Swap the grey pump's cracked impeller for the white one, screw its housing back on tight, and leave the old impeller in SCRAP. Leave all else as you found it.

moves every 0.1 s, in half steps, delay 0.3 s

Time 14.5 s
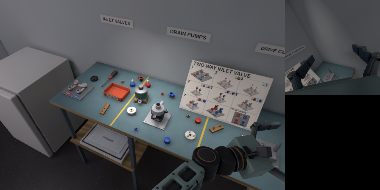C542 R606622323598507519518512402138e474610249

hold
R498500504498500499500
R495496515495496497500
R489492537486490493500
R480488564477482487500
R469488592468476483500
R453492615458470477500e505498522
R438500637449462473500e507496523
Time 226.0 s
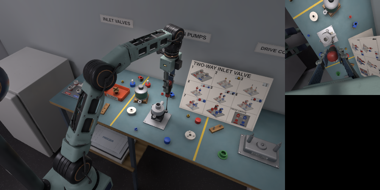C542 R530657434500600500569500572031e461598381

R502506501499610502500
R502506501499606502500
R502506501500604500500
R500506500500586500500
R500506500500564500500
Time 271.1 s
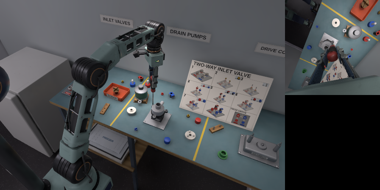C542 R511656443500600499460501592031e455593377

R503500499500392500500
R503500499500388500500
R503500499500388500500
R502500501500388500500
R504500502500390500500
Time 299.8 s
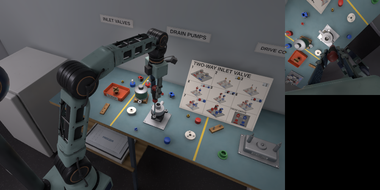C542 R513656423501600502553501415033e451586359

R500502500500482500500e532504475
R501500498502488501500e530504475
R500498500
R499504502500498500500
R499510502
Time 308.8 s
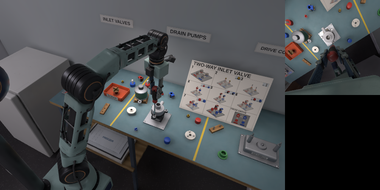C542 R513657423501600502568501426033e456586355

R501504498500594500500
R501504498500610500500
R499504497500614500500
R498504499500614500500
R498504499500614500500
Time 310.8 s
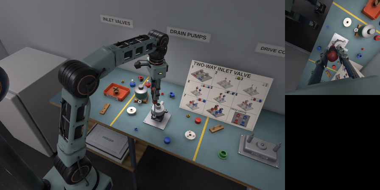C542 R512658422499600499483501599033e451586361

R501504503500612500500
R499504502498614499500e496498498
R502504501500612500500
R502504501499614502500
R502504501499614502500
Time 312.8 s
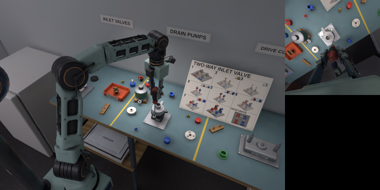C542 R513658423501600502568501427033e442587370

R498494499500456500500
R500498500500430500500
R500500500500406500500
R497500501500392500500
R497500501502390501500
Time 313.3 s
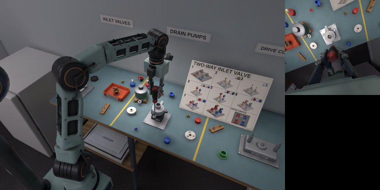C542 R513656423501600502585501447033e442587369

R497498501502388501500
R498498499500390500500
R496500498500388500500
R498500499500388500500
R499500497500390500500
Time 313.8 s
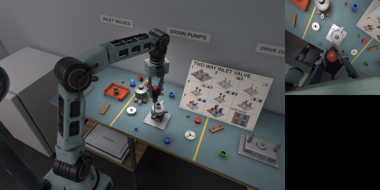C542 R513656423498600502591501543033e445587368

R499500497500388500500
R499500497500390500500
R499500497500390500500
R501500498500388500500
R501500498500388500500
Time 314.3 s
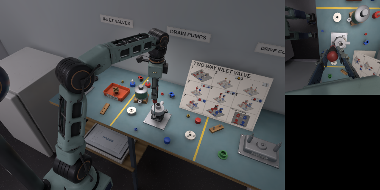C542 R512656423498600499509501600033e447587366

R501500498500388500500
R501498498500390500500
R503498499500390500500
R503500499500388500500
R503500499500390500500
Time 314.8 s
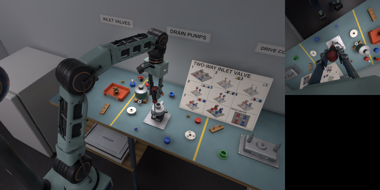C542 R512656422500600498419501559033e448586364

R502498501500390500500
R502498501500390500500
R502500501500390500500
R502500501500388500500
R502500501500390500500
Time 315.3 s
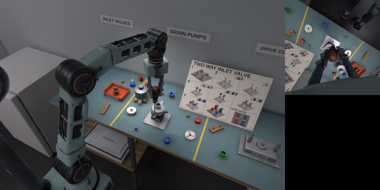C542 R513656422502600499408501461033e449586362

R501500503500388500500
R501500503500388500500
R499500502500390500500
R499500502500388500500
R499500502502416501500
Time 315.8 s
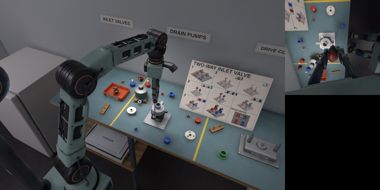C542 R514656423502600501487501401033e450586360

R500500500502454501500
R500500500500476500500
R500498500500482500500
R499502502500482500500e517502488
R500500500500482500500e533502474
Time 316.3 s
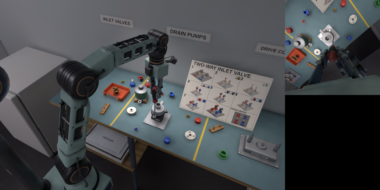C542 R513656423501600502557501418033e451586359

R501498498500488500500e527502475
R500500500
R497506501
R500512500
R500510500500516500500
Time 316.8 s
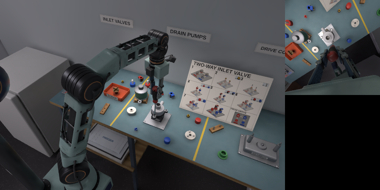C542 R514657423501600502568501426033e456586355

R500504500500540500500
R500504500500570500500
R501504498500596500500
R501504498500608500500
R500504500500612500500
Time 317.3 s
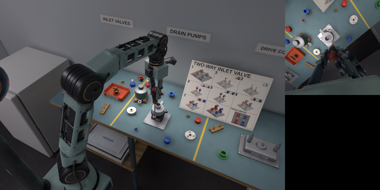C542 R513658423502600502552501414033e455586355

R498504499500614500500
R498504499500614500500
R498504499500614500500
R500504500499614502500
R500504500499614502500
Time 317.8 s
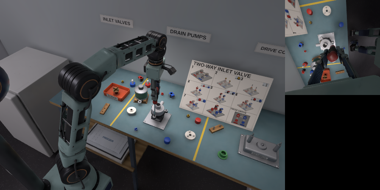C542 R513658422503600500456502410033e453586356

R498504499500612500500
R497504501500612500500
R497504501500614500500
R499504502500614500500
R497504501500614500500
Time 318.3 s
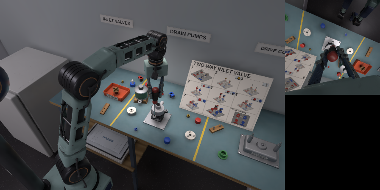C542 R513658422502600499400502494033e453586358

R499504502500614500500
R498504504499616502500
R498504504499612502500
R498504504500612500500
R499504502500614500500
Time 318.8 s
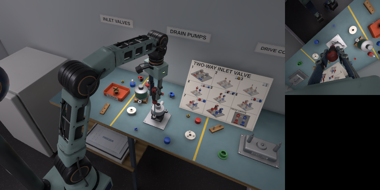C542 R512658422499600499445501584033e452586360

R501504503499612502500
R501504503499614502500
R501504503498614499500
R501504503500614500500
R502504501499612502500e499500497
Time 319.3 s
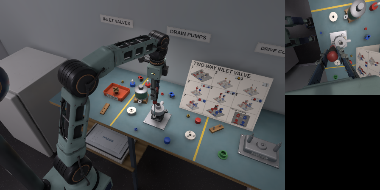C542 R513658423498600500544500590033e451586362

R502504501499612502500
R502504501500614500500
R500504500500614500500
R502504501500614500500
R502504501499588502500
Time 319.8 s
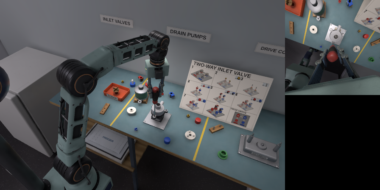C542 R513658423499600502600501507033e450586362

R500504500499552502500
R500506500500530500500e487500514
R500508500500524500500e474504530
R499506502497522501500e468508544
R498506504498516499500e471508537
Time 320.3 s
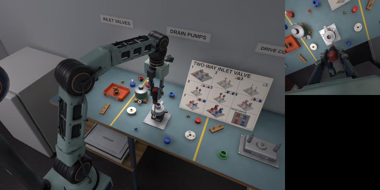C542 R513658423501600503578501437033e448586363

R499504502498508499500
R499504502
hold
hold
R500498500500494500500
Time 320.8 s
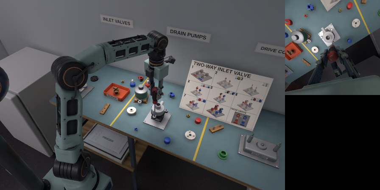C542 R513658423501600502568501427033e442587370

R500492500500486500500
R499488502500472500500
R497492501500456500500
R497498501500430500500
R500500500500406500500
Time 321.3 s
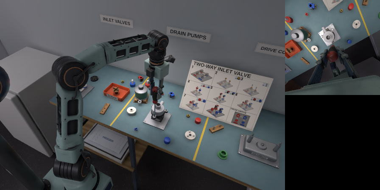C542 R513657423501600502573501432033e442587370

R499500502500394500500
R497500501502390501500
R496498500502390501500
R498498499500390500500
R498500499500390500500
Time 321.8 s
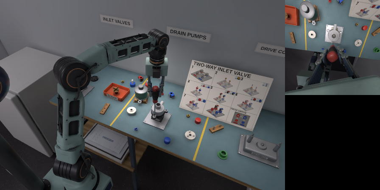C542 R513657423499600502600501503033e444587368

R498500499500390500500
R499500497500388500500
R499500497500388500500
R499500497500390500500
R499498497500388500500
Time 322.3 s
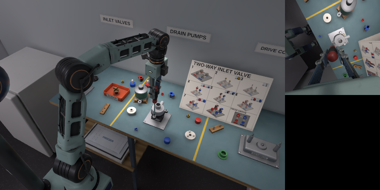C542 R512657423498600500549501587033e446587367

R501500498500388500500
R501500498500390500500
R501500498500388500500
R501500498500390500500
R503500499500388500500
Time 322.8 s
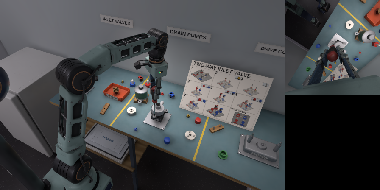C542 R512657422499600498449501586033e447587365

R503498499500388500500
R503498499500390500500
R502500501500388500500
R502500501500390500500
R502500501500388500500
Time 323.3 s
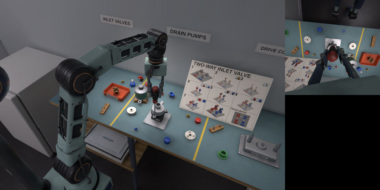C542 R513657422501600498400501500033e448586363

R502500501500388500500
R502500501500390500500
R501500503500390500500
R499500502500388500500
R499500502500390500500
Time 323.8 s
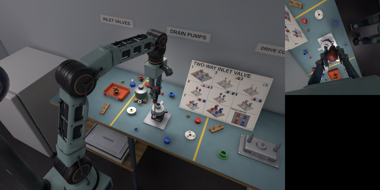C542 R513657422503600500448501415033e449586361

R499498502500388500500
R499498502500416500500
R500500500500454500500
R500500500500474500500
R500500500500480500500
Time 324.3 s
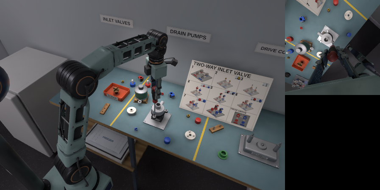C542 R513657423502600502545501411033e451586359

R500502500500482500500e518502486
R500502500500482500500e534502472
R501498498502488501500
R500500500e512500488
R496506503
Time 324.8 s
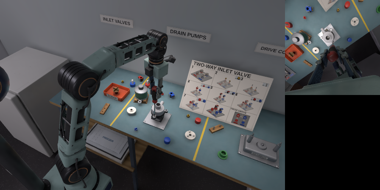C542 R513657423502600501565500424033e452586358

R500512500
R500510500500516500500
R500506500500538500500
R500506500500566500500
R500506500499590502500
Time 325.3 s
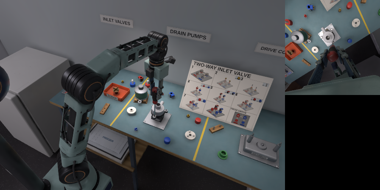C542 R513658423501600502567501426033e456586354

R501506498499604502500
R501506498500610500500
R498506499500610500500
R500506500500608500500
R500506500499608502500
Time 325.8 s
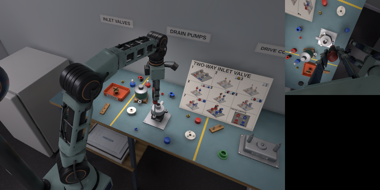C542 R513658422502600501500501400033e455586355

R500506500500610500500
R498506499500610500500
R498506499500608500500
R498506499500608500500
R497506501499608502500
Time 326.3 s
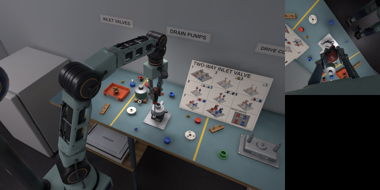C542 R513658422503600499416502446033e453586357

R499506502499606502500
R499506502499608502500
R497506501500610500500
R497506501500610500500
R498506504499608502500
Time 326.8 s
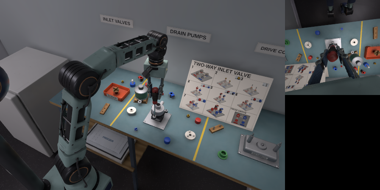C542 R513658422500600498409501541033e452586359

R500506504499608502500
R499506502499596502500
R499506502500574500500
R500506500500550500500
hold
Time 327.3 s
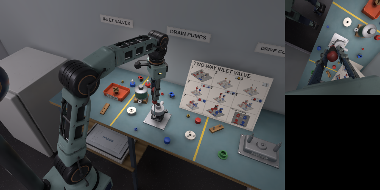C542 R512658423499600499481501598033e452586361

hold
R502488501500498500500
R502468501497486501500
R497448507495476502500
R491448518488466501500
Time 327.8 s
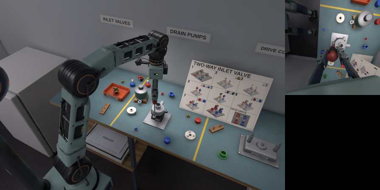C542 R512658423499600500506501600033e451586361

R482474533479446503500
R472504544469426505500
R462520551464414505500
R452524548464412505500e506534565
R445526540465412503500e491524551
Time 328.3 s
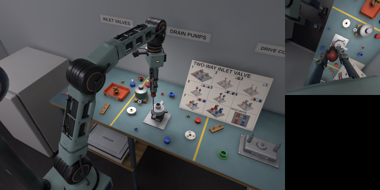C542 R510649428499599487471512595033e455589368

R441528534467412504500
R432530530464410505500
R430530520464412505500
R429530508465412508500
R428530501465412508500
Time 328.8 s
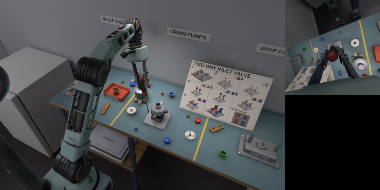C542 R496656439519590460412534534033e454597384

R428528492466412506500
R430528484464412505500
R434526475464412505500
R440526469463414507500
R451534468468424507500
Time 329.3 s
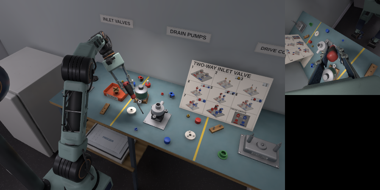C542 R477664440551577461419526447033e443594383

R464546469473436505500
R480554481485464504500
R492552494495488502500
R499536502
R500512500
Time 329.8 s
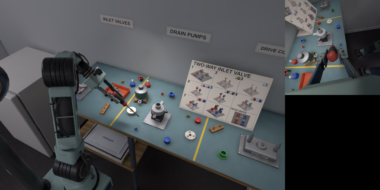C542 R463674433569570483474502403033e435586370

hold
hold
R500514500
R501530498
R503532499
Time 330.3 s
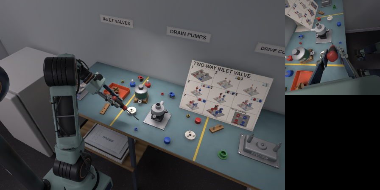C542 R463680433569571483476501403033e435587371

R500526500
R495520502
R489516504
R483518503
R478526505
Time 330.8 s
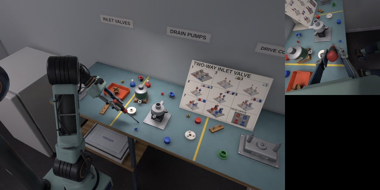C542 R463687433569571483476501403033e436588374

R474536508
R474542508e506520534
R476548508
R480550506
R480550506
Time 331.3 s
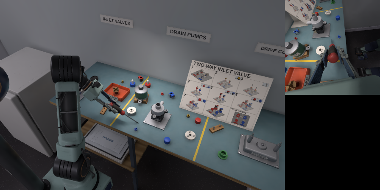C542 R457693434569570483475500403033e435591380

R485550504
R489544504
R493536501
R496530500
R497522501501500503517
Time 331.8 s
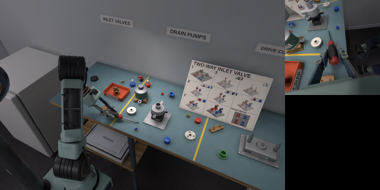C542 R452707435570570483476500403033e435598391

hold
hold
hold
R500500500
hold
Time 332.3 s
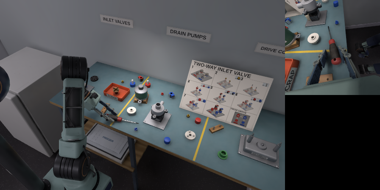C542 R451712436569570483476501403050e434601395

hold
R500472500500500504500
R503448499501500512503
R506454496507500528500
R509478495510500545500
R509492495512500553500
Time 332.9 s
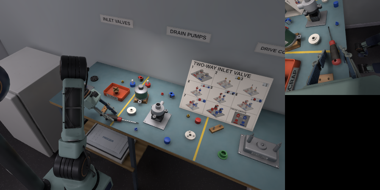C542 R451708436568572483476500403050e435599393

R509494495514500553500
R506496496512500553500
R508496497511500554500
R508496497512500553500
R509494495512500553500
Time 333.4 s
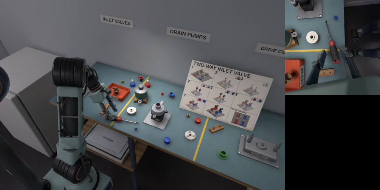C542 R453703434532594492476500403053e442588371

R506494496511498554500
R508494497513498555500
R508494497513500555500
R506494496513500551500
R506494496512498548500
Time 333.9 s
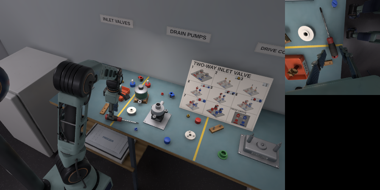C542 R455702433483598504477500403053e449585359

R505494498509498540500
R503496499506500525500
R500500500
hold
hold
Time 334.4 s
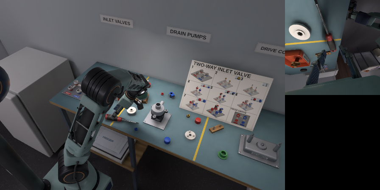C542 R458701433444582513477500403053e468591358

hold
hold
R499500497
hold
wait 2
R495526502
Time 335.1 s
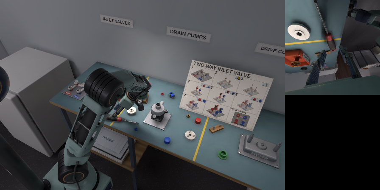C542 R457701432443581514477500403053e470592357

R491552505
R491558505
R492546503
R493526501
hold
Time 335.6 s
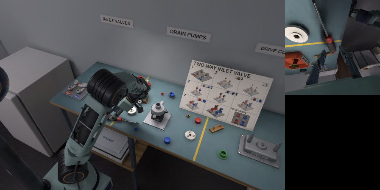C542 R456706433443581514477500403053e472594359

hold
R502500501500500500460
R500500500500500500460
R500500500500500500460
R500500500500500500460
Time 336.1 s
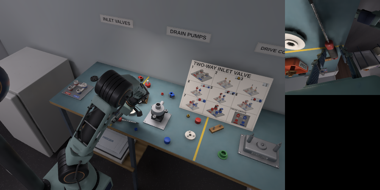C542 R455713433443581514477500403053e476597361

R500500500500500500490
R500500500500500500490
R500500500500500500490
hold
hold
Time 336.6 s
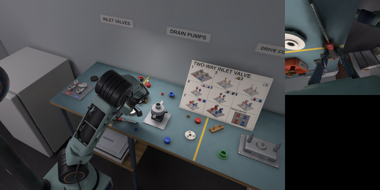C542 R455713433443581514477500403033e476597362

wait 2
R500468500
R501436503
R498420519501508498500
R493424543500520500500
R487450578499536502500
R483478609499552502500
R480496624500560500500
